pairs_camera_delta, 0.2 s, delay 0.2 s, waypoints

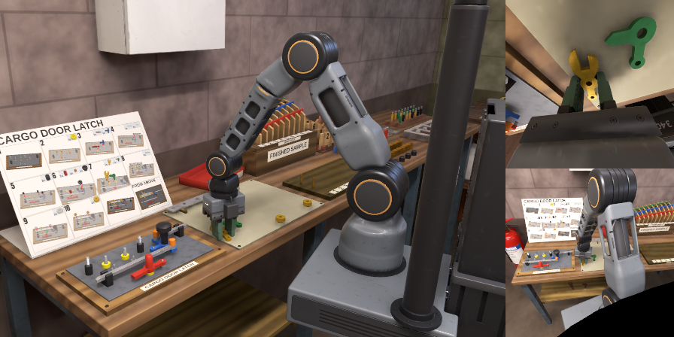R -76 163 1197, -3 94 33, 85 -15 51, 25. Base. Camera 562, 3 -94 -33

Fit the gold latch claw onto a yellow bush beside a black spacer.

position x=-1 y=-22 z=-9 rotation rx=+0.0 ry=-0.5 rz=-0.1 grip=-25 | base forward=+0 left=+0 turn_left=+0.0
